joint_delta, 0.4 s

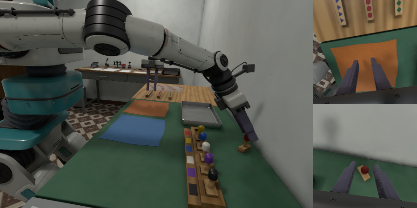R joints 95 16 -117 46 -95 49 48, 769 -216 847, 57 -9 -82, -16 -99 0, 46. L joints 97 57 -96 99 103 -83 -62, 461 257 868, -4 -19 -98, 97 -22 0, 32. Torso joints 283. Base. Camera 425 -647 1094, 7 94 -34, 100 -6 5

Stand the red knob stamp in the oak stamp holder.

R485497497493494488504460 B500500500
